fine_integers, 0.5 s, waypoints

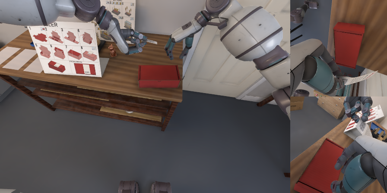R 736 -153 950, -5 0 -100, -2 100 0, 30, tips 21 33 153, 30 83 155, 6 84 154. L 720 24 1039, 47 -85 -22, 53 7 85, 0, tips 21 -48 153, 25 -65 154, 9 -55 85. Base. Camera 216 2 1345, 54 2 -84, 3 -100 0
73560,-15250,94981,237,-30954,15,3010,2145,3289,15302,2976,8327,15455,582,8352,15447,71984,2428,103898,15690,8746,-106,0,2093,-4788,15311,2544,-6511,15418,882,-5499,8463,0,0,0

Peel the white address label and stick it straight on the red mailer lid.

73557,-15251,94985,236,-30957,11,3015,2146,3275,15301,2972,8336,15453,505,8351,15457,68163,-2254,96830,14871,9518,-297,20,2112,-5252,15119,2562,-5937,15248,881,-5500,8152,4,9,0
